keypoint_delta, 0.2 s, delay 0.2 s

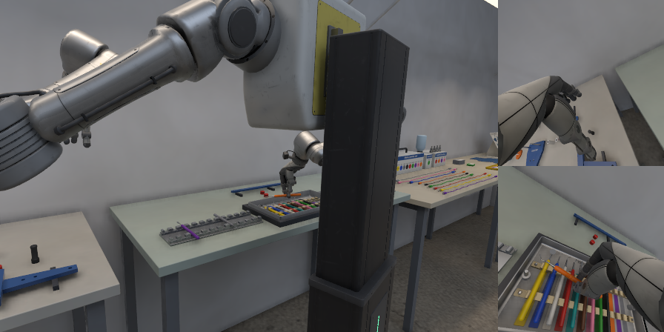R 161 335 1192, 1 99 -11, -38 11 92, 0, tips 17 41 135, 17 63 136, 7 48 72, -11 45 64. L -437 87 788, 0 100 0, 77 0 -64, 104, tips 9 10 133, 25 -112 135, 6 -113 135, -11 -113 131. Base. Camera 1261, 0 18 98, 100 -2 0

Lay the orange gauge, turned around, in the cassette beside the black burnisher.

R551501524481500502499500505t500506498i501493498m500500499r500499501 L500500500499499500499499500 B500500500
